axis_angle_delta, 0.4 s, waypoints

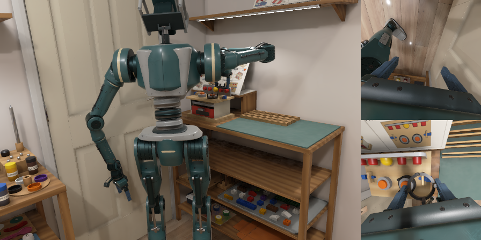R 476 -267 1084, 24 0 -97, -48 -87 -12, 69. L 131 327 514, 14 -14 -98, 72 70 0, 110. Base. Camera -1325 -215 1387, 95 12 -28, 11 -99 -6

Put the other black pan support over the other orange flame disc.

right position: 7.0 11.0 -1.1; rotation: -0.23 -0.17 0.96 27.5; gripper: 6.0
left position: 0.0 0.0 0.0
base: 0.0 0.0 0.0
